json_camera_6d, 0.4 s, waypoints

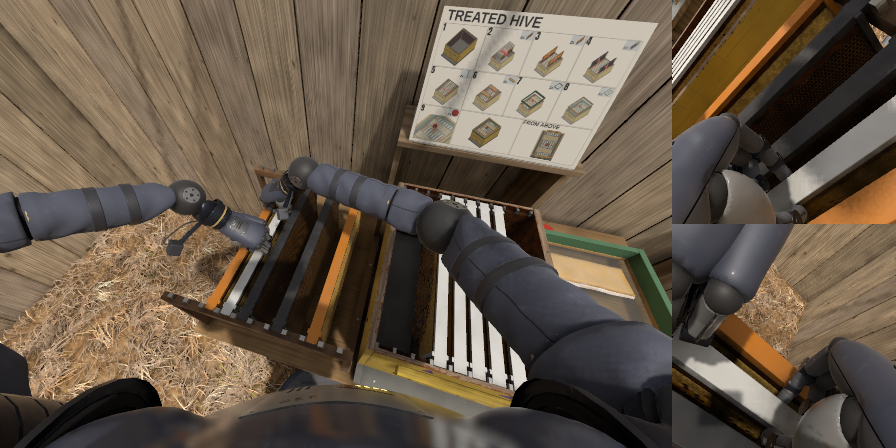R -167 -36 725, 4 47 88, -96 -23 17, 11, tips 15 28 124, 15 66 124, 6 43 74, -10 40 66, -22 39 59. L -206 73 647, 4 47 88, -96 -22 16, 12, tips 15 -27 124, 15 -66 125, 6 -43 74, -10 -40 66, -22 -39 60. Base. Head 0 54. Camera 806, 0 -58 -81
{"right": {"position": [-0.167, -0.036, 0.725], "rotation": [-0.285, 0.853, -0.438, -0.958, -0.234, 0.168], "gripper": 0.011, "thumb": [0.015, 0.028, 0.124], "index": [0.015, 0.066, 0.124], "middle": [0.006, 0.043, 0.074], "ring": [-0.010, 0.040, 0.066], "little": [-0.022, 0.039, 0.059]}, "left": {"position": [-0.206, 0.073, 0.647], "rotation": [-0.270, 0.853, -0.446, -0.962, -0.222, 0.158], "gripper": 0.012, "thumb": [0.015, -0.027, 0.124], "index": [0.015, -0.066, 0.125], "middle": [0.006, -0.043, 0.074], "ring": [-0.010, -0.040, 0.066], "little": [-0.022, -0.039, 0.060]}, "base": [0.000, 0.000, 0.000], "head": [0.001, 0.948]}

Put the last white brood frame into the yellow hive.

{"right": {"position": [-0.166, -0.034, 0.727], "rotation": [-0.285, 0.852, -0.440, -0.958, -0.233, 0.170], "gripper": 0.000, "thumb": [0.020, 0.069, 0.104], "index": [0.023, 0.026, 0.104], "middle": [0.006, 0.043, 0.069], "ring": [-0.010, 0.040, 0.060], "little": [-0.020, 0.039, 0.055]}, "left": {"position": [-0.207, 0.075, 0.649], "rotation": [-0.271, 0.852, -0.449, -0.962, -0.223, 0.158], "gripper": 0.000, "thumb": [0.017, -0.043, 0.119], "index": [0.018, -0.050, 0.120], "middle": [0.006, -0.043, 0.073], "ring": [-0.010, -0.040, 0.065], "little": [-0.021, -0.039, 0.059]}, "base": [0.000, 0.000, 0.000], "head": [0.001, 0.948]}
